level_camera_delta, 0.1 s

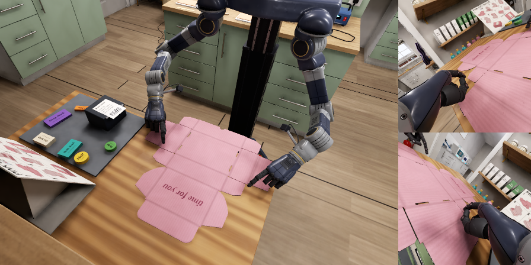R -134 739 671, 3 95 -32, 7 -32 -94, 0, tips 33 79 95, 29 108 122, 6 40 64, -10 38 59, -22 37 55. L 254 730 446, -35 93 -7, 73 32 61, 0, tips 32 -78 94, 29 -108 122, 5 -40 64, -10 -38 58, -22 -38 54. Base. Camera 1609, 3 73 68, 100 -4 0

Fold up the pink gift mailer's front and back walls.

R554496520505499501500t500500500i499502500m500500500r500499500l501500501 L485480484530491517500t501500500i500499499m500500501r500500500l500500500 B500500500
